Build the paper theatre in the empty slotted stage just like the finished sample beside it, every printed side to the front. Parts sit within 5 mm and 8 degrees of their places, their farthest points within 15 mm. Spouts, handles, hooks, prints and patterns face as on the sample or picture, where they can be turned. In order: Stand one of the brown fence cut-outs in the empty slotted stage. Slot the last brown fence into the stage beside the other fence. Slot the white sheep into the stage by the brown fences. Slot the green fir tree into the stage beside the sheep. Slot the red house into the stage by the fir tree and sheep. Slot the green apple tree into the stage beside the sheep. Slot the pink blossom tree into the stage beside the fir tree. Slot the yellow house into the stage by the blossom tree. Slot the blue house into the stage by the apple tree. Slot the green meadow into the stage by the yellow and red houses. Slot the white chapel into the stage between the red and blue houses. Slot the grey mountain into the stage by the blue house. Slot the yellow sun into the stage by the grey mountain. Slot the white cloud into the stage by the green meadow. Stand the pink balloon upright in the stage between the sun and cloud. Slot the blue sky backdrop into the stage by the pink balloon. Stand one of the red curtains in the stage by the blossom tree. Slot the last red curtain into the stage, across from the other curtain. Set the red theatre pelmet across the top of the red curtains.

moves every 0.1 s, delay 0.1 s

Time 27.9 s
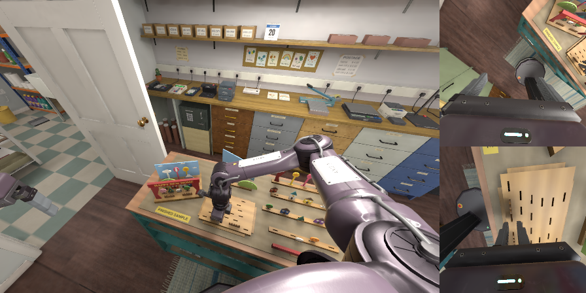C542 R502679319500600501530500595020e573577322 L384591281500600500593500537110e390506209 E478542

R561502487
R561502487
R562502486500501500500
R562502486
R562503487499501500500
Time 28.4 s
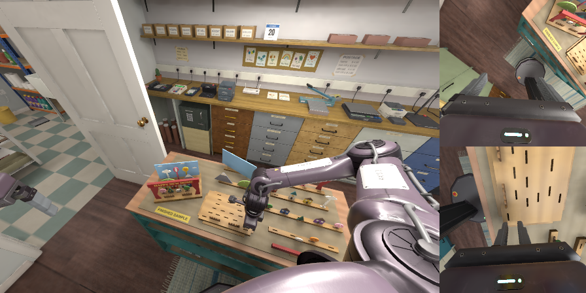C542 R536678311500600500531500595020e603569304 L384591281500600500593500537110e389506209 E478542

R562502488
R562502487
R561502487500501500500
R555502488
R548503490500501500500e514482459
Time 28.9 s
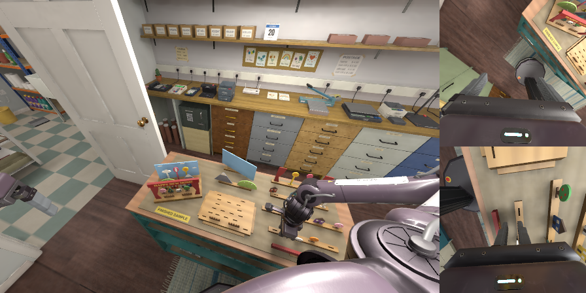C542 R570679304499600500533500594020e619557278 L384591281500600500593500537110e389506210 E478542

R534504494e508488470
R521505497e504493483
R511507500e502497492
R504508501
hold
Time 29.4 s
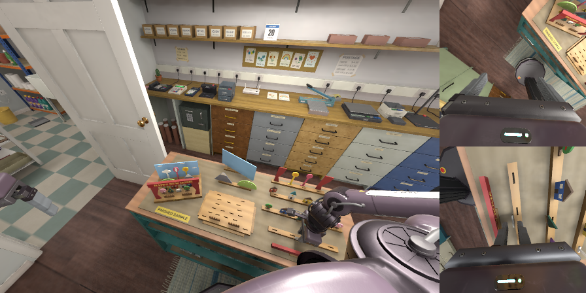C542 R583680301499600500533500594020e621555272 L383591281500600500593500537110e389506210 E478542

hold
hold
R501505500
R501508501499499499500
R501512502
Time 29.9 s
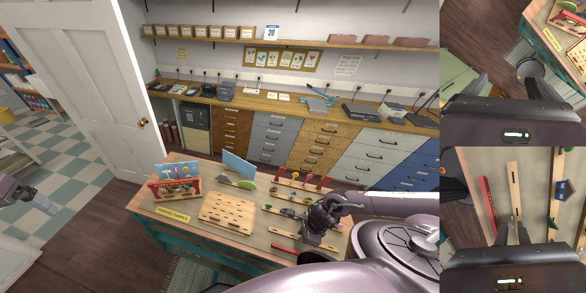C542 R583682301500600500533500594020e621556273 L383591281500600500593500537110e389506210 E478542

R501514502
R501513501
R500510501
R501507501
R501505501
